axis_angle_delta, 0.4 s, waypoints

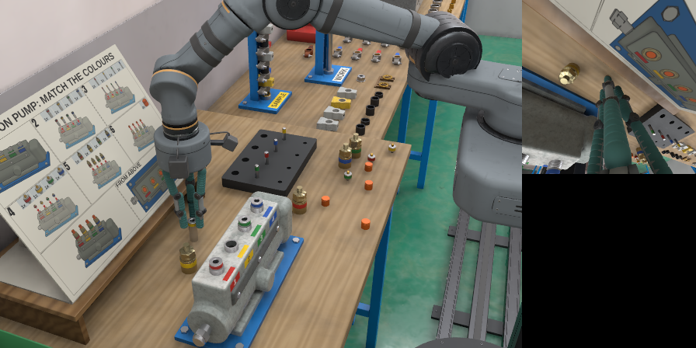R 630 168 815, 0 0 -100, 98 -20 0, 20. Base. Camera 182 950 1512, 30 -78 -56, -94 -34 -3

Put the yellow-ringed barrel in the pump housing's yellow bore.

position: -0.3 0.2 1.5; rotation: -0.01 0.00 -1.00 1.0; gripper: 1.5
